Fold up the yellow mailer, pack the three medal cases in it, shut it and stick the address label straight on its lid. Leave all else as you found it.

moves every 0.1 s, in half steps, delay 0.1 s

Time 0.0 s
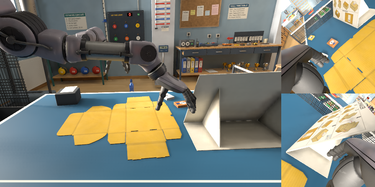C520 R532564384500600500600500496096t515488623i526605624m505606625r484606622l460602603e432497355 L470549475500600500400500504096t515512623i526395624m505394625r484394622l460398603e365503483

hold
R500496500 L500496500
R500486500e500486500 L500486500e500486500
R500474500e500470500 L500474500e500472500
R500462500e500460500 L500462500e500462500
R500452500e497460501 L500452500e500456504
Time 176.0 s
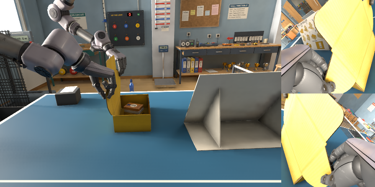C520 R470552390509599506580489559005t515540625i522567626m505552626r489540566l473538559e378473353 L472552470510599493422512562000t516460623i522440625m505450623r489460564l473463557e387468518

Rt502515494i499491498m500490495r500500497 Lm500503499r500500497l500500498
Rt502516494i499492498r500500497l500500497 Li499510497r500500497l500500498
R504500500501498498500m500491495r500500497 L503498499500502500500i499509497r500499497l500500498
R521500504504486498500m500490495r500500497l500500498 L521498496498516499500
R540500508507472497500r500500497l500500498 L541500490495530497500t500487496r500499498l500499498
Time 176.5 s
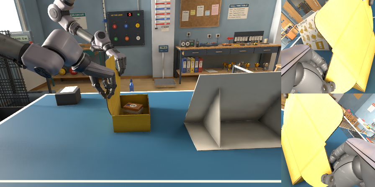C520 R471552390510599506579488560000t515541624i522562625m505550625r489540562l473538556e378473354 L472552470509599493423512563000t515461623i522441625m505451623r488459559l473463554e387468518

R547500512508464495500t501516494r500500497l500500498 L548500487493536496500
R538502514508462495500 L540500484491538495500
R530502516508462495500i500498499r500501498l500501498 L531502484491538495500t503485494i500505498m500504498r500499499l500499499
R526504518508464495500 L528504482493538496500
R524504519509464496500 L523504481492538498500
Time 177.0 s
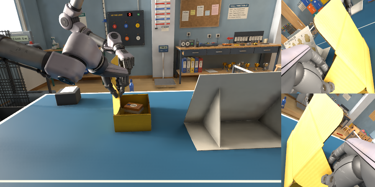C520 R481552393510598515555481581000t514540624i522559624m505550626r488541558l473538553e390484353 L483552467510598484449519584000t513461623i521445624m505449624r488458557l473461552e399479522

R521506520509464496500t503517493i500500501r500501499l500501498 L520504482490538497500t504487495i500503499m500507496r500499499l500499499
R518508520509464496500i500497499 L519504481490538497500
R517508522510462499500 L519506481491538499500
R517508522509462501500t503516494r500501499l500501500 L517506480490536501500i500501500m500508495
R514508523511464502500 L516506477489536503500
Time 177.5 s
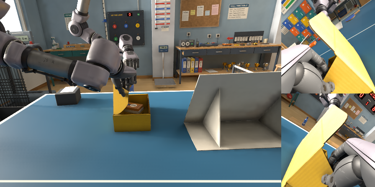C520 R486553398506596526525473593000t514541624i521557623m505551626r488542557l472539551e403493357 L488553461505596474480526594000t514461623i521446623m505448624r488457556l472460551e411489520

R512506526510464506500 L512506472490536505500
R513508524510466511500 L514508473492534509500m500510494
R525520517511478516500i500499500m500487493 L525520482490524517500
R535534505514490523500 L538532495487510525500t504488496i500503499
R539542498514496527500 L540542499488504528500
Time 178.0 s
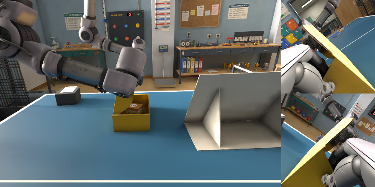C520 R491556403491593535503465594000t514541624i521556623m505553627r488543556l472540551e421501363 L492556456488593466503535594000t514461623i521446623m505447625r488457556l472460551e427499513

R538546495514498527500t504515494m500485492 L538546502488502528500
R530548490513498524500 L533548508487500525500
R526546488513498522500 L528546512488500520500
R514530492507500511500 L515530507493500512500
Rt502512496i500496499m500484490 L504512500
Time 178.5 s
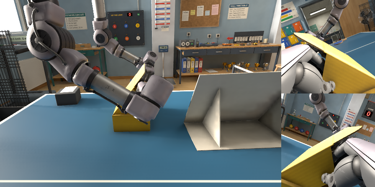C520 R499567401470584546509454589000t516543623i522559624m505553628r488543556l472540551e444504364 L501567458468584456496545589000t516460623i521445624m505447625r488457556l472460551e448503508

Lt502490497i500506498m500511494
L498502499
R498502499500500500500 Lt501493498i500504498m500509495
Lt500497499i500501499m500503498
Lt500500499i500499500m500499500
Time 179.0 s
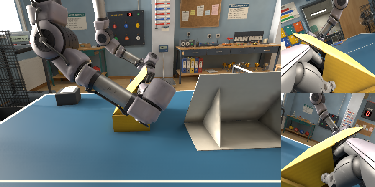C520 R499567401469583546509454588000t516543623i522559624m505553628r488543556l472540551e447504364 L501567458467583456496545589000t516460623i521445624m505447625r488457556l472460551e451504508

Lt500501500
Lt500501500i500499500m500499499
Lt500501500i500499500
Rt501511496m500483490 Lt500503500i500497500m500497500
Lt500509501i501493501m500491501r500501503l500501502
Lt500515501i501489501m500488501r500502506l501502505
Lt499514501r500503507l501502506
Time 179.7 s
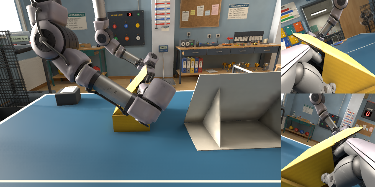C520 R499567401469583546509454588000t516543623i522559624m505553628r488543556l472540551e447504364 L501568458467584456496546589010t516465623i522440624m505441625r488457556l472460551e451504508

Lt499505500i500496500m500495500r500502506l500501505
Lr500501504l500500504
Rt501510496m500482489 L503500499t500498500
L517508499
L533516499r500500501
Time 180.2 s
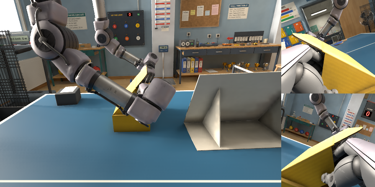C520 R499567401469583546509454588000t516543623i522559624m505553627r488543556l472540551e447504364 L501568458467584456496546589029t515476624i522432625m505432625r489460565l473462559e451504508

L540520499
L537518504i500499500
L525504536
L514486569
L505458573506492494500
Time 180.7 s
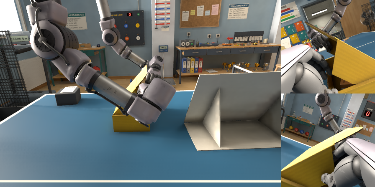C520 R499567401470583546509454589000t516542623i521558624m505553627r488543556l472540551e447504364 L510571460467583455496546589029t515475624i522431625m505432625r489460566l473462559e462503507

L498434550509486489500
L490412524511482486500
L491400504510478483500
R498502499 L490396494510476483500
L489396491510476483500
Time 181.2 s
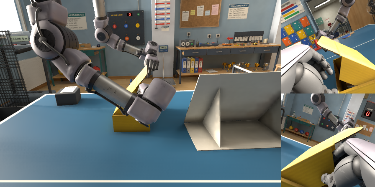C520 R499567401469583546509454588000t516542623i521558624m505553627r488543556l472540551e447504364 L510553472482590459489539591029t515475624i522431625m505432625r489460566l473462559e445499523

L489402477511474481500
Rt500510497i500497499m500482488 L487416459511474481500
L484440434510476483500
L485464416510478483500
Rm500483489 L486486407508478484500
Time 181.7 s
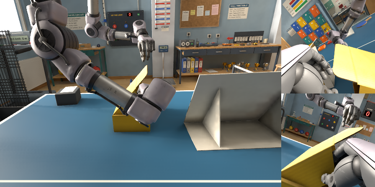C520 R499567401469583546509454588000t515542624i521558624m505552627r488543556l472540551e447504364 L508531464505595469474531591029t515475624i522431625m505432625r489460566l473462559e429492531

L489496407507480485500
L488500404508482486500
L490502409509484489500
L493502446506490494500
L498500480
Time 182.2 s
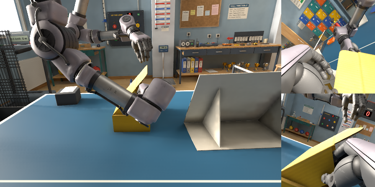C520 R499567401469583546509454589000t515542624i521558624m505553627r488543556l472540551e447504364 L505529439522595480461528588029t515475624i522431625m505432625r489460566l473462559e412495491

hold
hold
Rt501513495i500496498m500481487 L507510497500504504500
Rt502520492i499492497m500478485 L513522494500508507500
Rt502521491m500477484 L513524494
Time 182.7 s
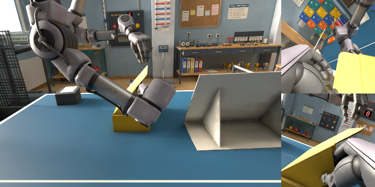C520 R499567401470583546509454589000t515542624i521558624m505552627r488543556l472540551e447504364 L505530436522596481461527588029t515475624i522431625m505432625r489460566l473462559e411495485

L504522498501502503500
L500520500
Rt502520491 L502518501501500503500
L507516500502500513500
L513514501503500525500
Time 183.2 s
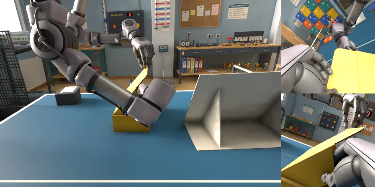C520 R499567401469583546509455589000t515542623i521558624m505552627r488543556l472540551e447504364 L507536435519596481462525589029t515475624i522431625m505432625r489460566l473462559e415497485

L516514500504500533500
L515514498505500534500
L515516498505500534500
L513516498505500534500i500500501
L512518500505500534500
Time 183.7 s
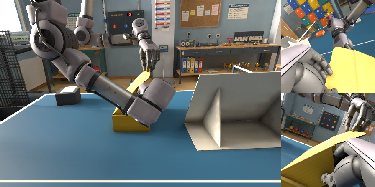C520 R499568401469583546509455589000t515542623i521557624m505552627r488543556l472540551e447504364 L510539435493598484457511590029t515475624i522432625m505431625r489460566l473462559e430502486

L510520499505502531500
L504516500505502519500
hold
Rt502520492m500476483 Lm500500501
Li500499500
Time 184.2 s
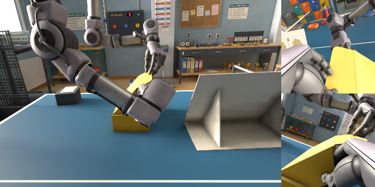C520 R499568401469583546509455589000t515542623i521557624m505552627r488543556l472540551e447504364 L512541435472595487457500590029t515475624i522432626m505431625r489460566l473462559e442505486

Rt501515494i500495498m500482488
Rt500505498i500498499m500494496
Rt500500499i500501500m500501500
Rt500499500
Ri500501500m500501500
Ri500501500 Li500499500
Rt500499499i500503500m500503499 Lm500501500
Rt500497499i500504500m500504499
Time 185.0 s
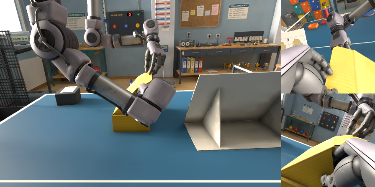C520 R499568401470583546509454588003t515539624i522559624m505554627r488543556l472540551e447504364 L512542435473595487457500590029t515475624i522431625m505431625r489460566l473462559e442505486

Rt500496499i500503500
Rt500498500i500501500
R502502501
R516508500
R532516498t500499501i500501501r500499502l500499502
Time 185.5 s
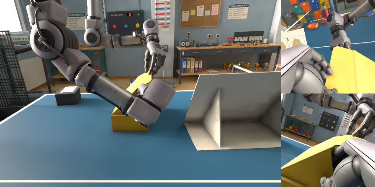C520 R499568401470583546509454588010t515536623i522562624m505558626r488543556l472540551e447504364 L512542435472595487457500590029t515475624i522431625m505431625r489460566l473462559e442505486

R540518496t500498501i500502501m500503499r500498506l500499504
R537516490t500498501r500497507l500499504
R522504457t500498500r500499506l500499504
R499490425499502497500i500499501r500500504l500499504
R463482426499504486500t500499500l500499503 Lm500502500
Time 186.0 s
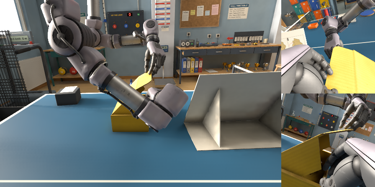C520 R508571397470583547509454588014t515534624i522564625m505561625r489540563l473539556e459501362 L512542435472595487457499590029t515475624i522431625m505430625r489460566l473462559e442505486

R431480456498508476500i500498500r500500502l500499502 Li500499501
R412478484498510468500i500498500
R408478500499510464500
R408480509500510462500 L497504501500500500500
R410484518501508461500
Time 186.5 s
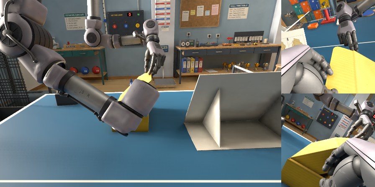C520 R493566386492588546505454589014t515532624i522562625m505561625r489540566l473537559e430500353 L512542435472595487457499590029t515475624i522431626m505431625r489460566l473462559e442505486

R415488528501506461500 Li500499500
R419494540500506462500 Lm500502500
R425500550500504462500
R427506558498502461500
R433510567498500461500 Li500499500
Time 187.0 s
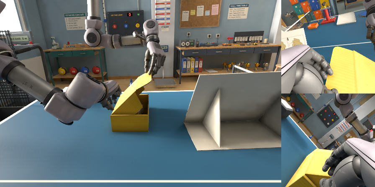C520 R472563394526585545493455589014t515532624i522561626m505561625r489540566l473537559e399491356 L512542435472595487457500590029t515475624i522431626m505431626r489460566l473462559e442505486

R438514575499500464500
R461520579499500471500
R485526582498498480500 Li500499499
R510528579499498490500
R526526572
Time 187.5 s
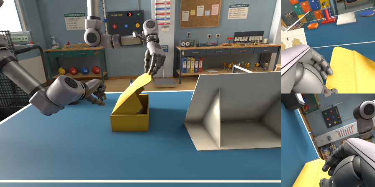C520 R460567414550575543481460590014t515532624i522561626m505561625r489540566l473537559e387487376 L512542435472595487457499590029t515475624i522431625m505431626r489460566l473462559e442505486

R533528569 Lm500502499
R530526565500500500500
R521516543 Li500500501
Lm500501500
hold
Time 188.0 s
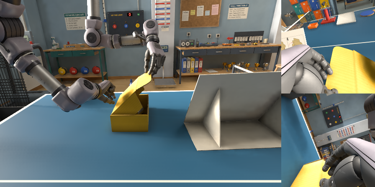C520 R468574431551574543481461590014t515533624i522561626m505561625r489540566l473537559e395492390 L512542436472595487457499590029t515475624i523430625m505431625r489460566l473462559e442505486

hold
R497512501t500501500i500498500m500498500
R497522501t500504500i499494500m500495500
R500520500t500504500m500495500
R504512500t500504500i499494500m500495500 L497504501501500503500
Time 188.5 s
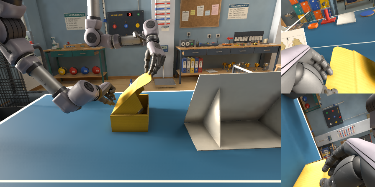C520 R467576431551574543480461590010t515534624i521559626m505559625r489540566l473537559e396493389 L512542435472595487457500590029t515475624i522431625m505432625r489460566l473462559e442505486

Rt500504500i499494500m500495500 L497514501503500514500
R500504500t500504500m500495500 L499526502505500526500m500501500
Rt499504500i500497499m500496500 L497530501505502534500m500501500
Rt499504500 L495530501505504538500
R502502501500500500500t501515494i499491496m500491495r500500499l500500499 L490530501506504541500
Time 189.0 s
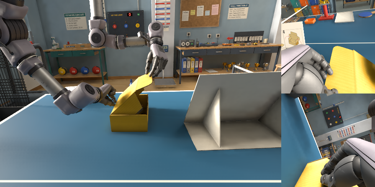C520 R468578431551574544480461590000t516540624i521552626m505553626r489540566l473537559e397493389 L513545435458590489457491590029t515475624i522431625m505430625r489460566l473462559e449505486

Rt503529485i499483492m500484491r500500497l500500498 L488530500507504542500
Rt506538476i498477488m500478486l500500497 L488528500507502539500m500503500
Rt506535478m500480488r500500497 L491528499505502538500
Rt507533479r500500497l500500498 L491528499504502540500m500504499
Rr500500497l500500498 L491528499504502540500i500501500
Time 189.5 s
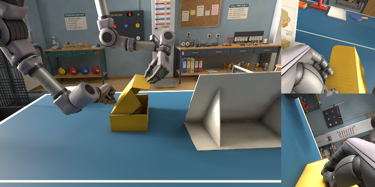C520 R467578432551574544480460590000t514548622i521552626m505550624r489540563l473537556e398493389 L511550436429570493465474590030t515475624i522431625m505430626r489460566l473462559e464504485

Rr500500497l500500498 L490528501503500537500
Rr500501497l500501498 L489526503503500534500
Rt506526485i498480491m500485491r500501497l500501498 L492518502503500523500
Rt504518490i499485494m500489494r500501497l500501498
R504502498t502510494i499490496m500493497l500501498
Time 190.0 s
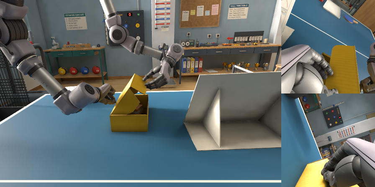C520 R467578432551574544480460590000t514548622i521552626m505550624r488541558l473538553e398493389 L509555436411545494475462589029t515475624i522432625m505431625r489460566l473462559e476502485

Rt501502498i500494498m500498499r500501498l500501498
R505500499t500496500i500498500m500501501r500501498l500501498 Li500499500
R511486497497502501500i500499500r500501500l500501500 L496506500500502500500
R520470498495504501500r500500503l500500502 L494506499501502503500i500499501m500503500
R533452499493506500500r500499504l500499503 L494508499
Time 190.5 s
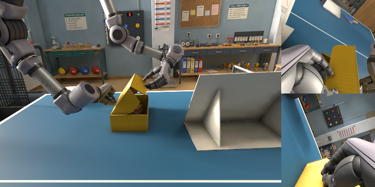C520 R468576431551574543480461590000t514542622i521552626m505551625r488543555l472540550e397493389 L509555436411545495476462589028t515475624i522432625m505431625r489460566l473462559e477502485

R543438498493506500500r500499503 L493508500i500498501
R548436499493506500500m500499500r500499502l500499502 L493510500500500496500m500502499
R550440498493506500500 L493512500499500490500i500497500
R543456498i500498500r500500501l500500501 L493514500498500487500
R537472497498502499500t501502500 L493514500499500486500i500496500
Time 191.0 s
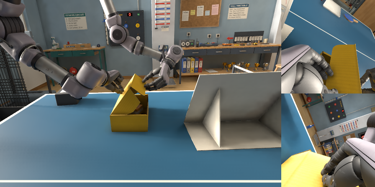C520 R479562430553578535486468593000t514541622i521552626m505551625r488541559l473538554e394491392 L508557436412546495475463589028t515475624i522433625m505432626r489460566l473462559e476502484

R530488497 L496518500499500483500i500496501m500502498
R524502498m500499500 L497522498495498481500
R522514499500500500500m500499500 L497526498495496481500m500504497
R522518499 L500528500495496481500t499501501i500502500
R522522499t501509497i500496498m500496498r500500501 L503530499495498481500m500499500
